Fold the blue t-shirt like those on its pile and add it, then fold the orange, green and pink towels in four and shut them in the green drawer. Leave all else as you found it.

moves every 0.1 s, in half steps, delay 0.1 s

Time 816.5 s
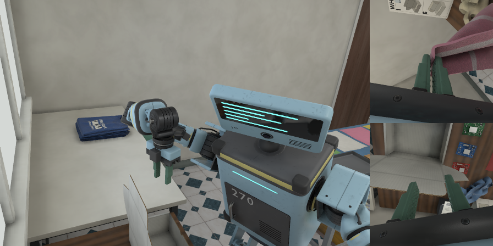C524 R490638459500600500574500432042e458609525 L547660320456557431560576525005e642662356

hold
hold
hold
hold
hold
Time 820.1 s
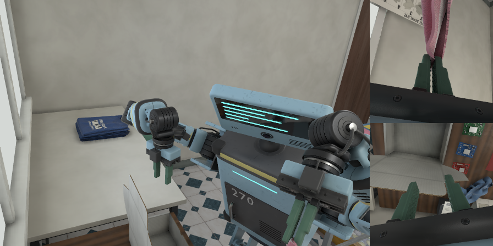C524 R490638459500600500574500432042e458608525 L548585345457569442575492435005e630597360

L490490537493526479500
L488494533493528479500
L488496533493528479500
L488498533491528480500
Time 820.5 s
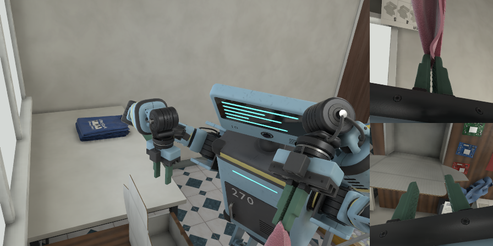C524 R490638459500600500574500432042e458608525 L546583352457573447558477422005e627593363

L489500531490530481500
L489500531491530482500
L488500529492530484500
L488500529492532484500
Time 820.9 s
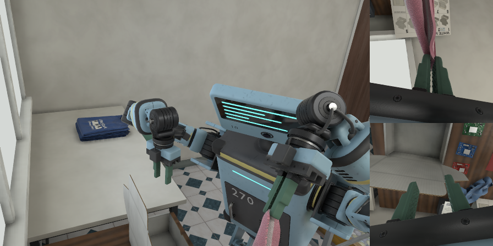C524 R490638459500600500574500432042e458608525 L543583359456575451535464414005e624591364

L486500530491532482500
L486500530491530482500
L487500532492530484500e495484512
L487502532492532484500e503478514
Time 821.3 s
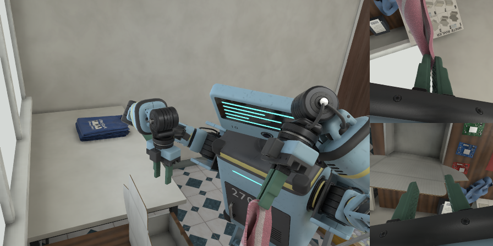C524 R490638459500600500574500432042e458608525 L540583366455578456509456411005e620590365

L487502532492532484500e496482514
L486500530492530484500
L484504529492530484500
L485500531492532484500
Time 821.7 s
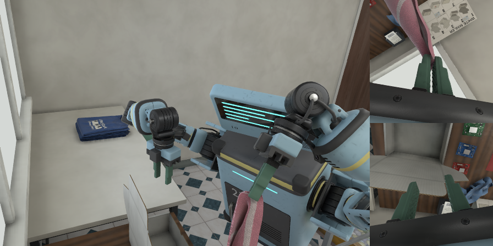C524 R490638459500600500574500432042e458608525 L538583372455581462483450415005e619587368

L485502531491532482500
L486502530492530484500
L488502524493524488500
L491502518495518491500
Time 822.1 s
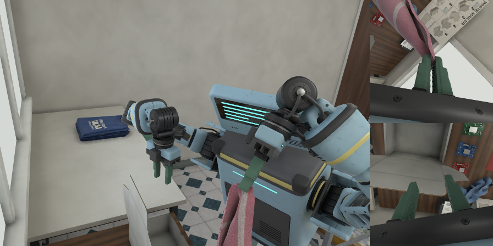C524 R490638459500600500574500432042e458608525 L535584379457584467459449425005e614586369

L496500509497510495500
hold
hold
hold
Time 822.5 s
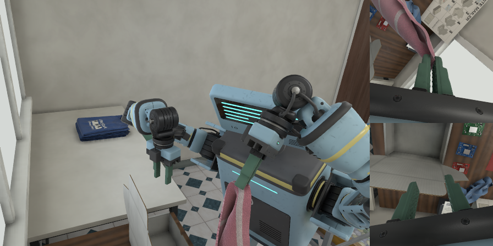C524 R490638459500600500574500432042e458608525 L534584380458585468452449428005e612585370

hold
hold
hold
hold
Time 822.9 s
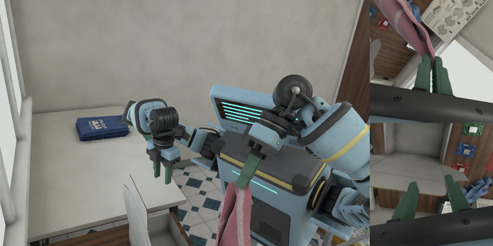C524 R490638459500600500574500432042e458608525 L534584380458585468453449428005e612585370

hold
hold
hold
hold
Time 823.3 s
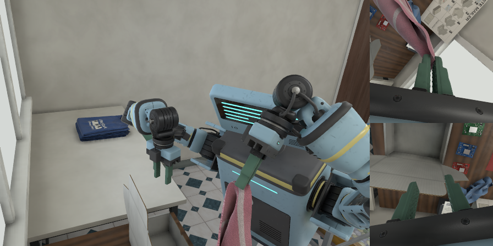C524 R490638459500600500574500432042e458608525 L534584380458585468453449428005e612585370

hold
hold
hold
hold
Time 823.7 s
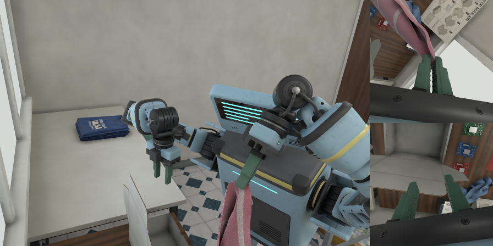C524 R490638459500600500574500432042e458608525 L534584380458585468453449428005e612585370

hold
hold
hold
hold
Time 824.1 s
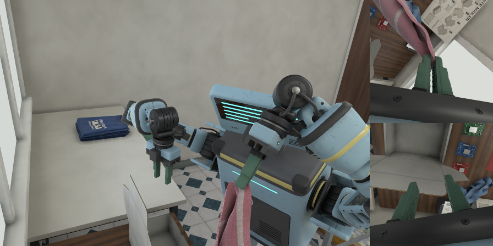C524 R490638459500600500574500432042e458608525 L534584380458585468453449428005e612585370

hold
hold
hold
hold
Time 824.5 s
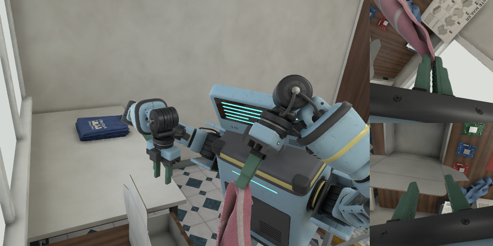C524 R490638459500600500574500432042e458608525 L534584380458585468453449428005e612585370

hold
hold
hold
hold
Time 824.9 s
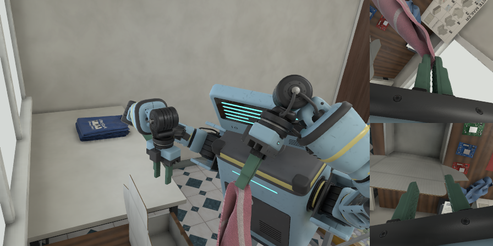C524 R490638459500600500574500432042e458608525 L534584380458585468453449428005e612585370

hold
hold
hold
hold
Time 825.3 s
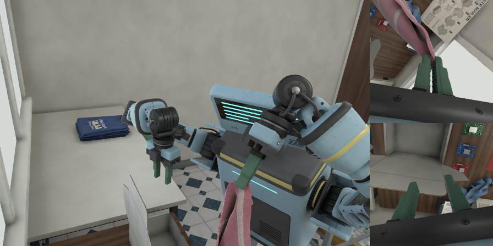C524 R490638459500600500574500432042e458608525 L534584380458585468453449428005e612585370

hold
hold
hold
hold
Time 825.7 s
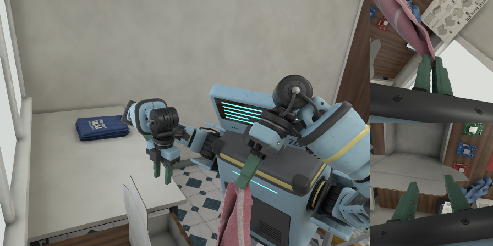C524 R490638459500600500574500432042e458608525 L534584380458585468453449428005e612585370

B498499499
B492498497
B482495492
B470491487
